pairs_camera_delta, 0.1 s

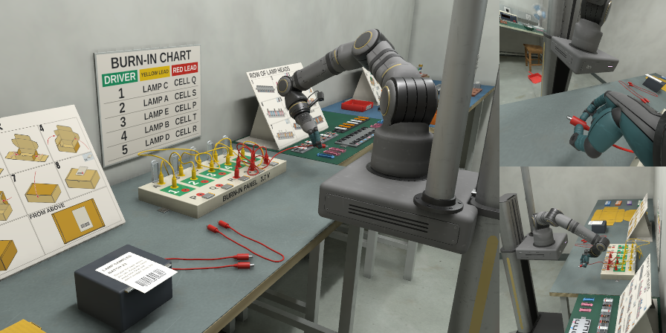R 212 -55 1448, 42 86 28, -3 32 -95, 3, tips 15 28 90, 15 48 92, 6 38 53. Base. Camera 499, 2 -95 -32

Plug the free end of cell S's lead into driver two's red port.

position x=-30 y=-40 z=-28 rotation rx=+0.2 ry=+5.5 rz=+10.3 grip=-3 thumb thumb_x=+1 thumb_y=+9 thumb_z=-4 index index_x=+2 index_y=-9 index_z=-5 middle middle_x=+0 middle_y=+0 middle_z=+0 | base forward=+0 left=+0 turn_left=+0.0
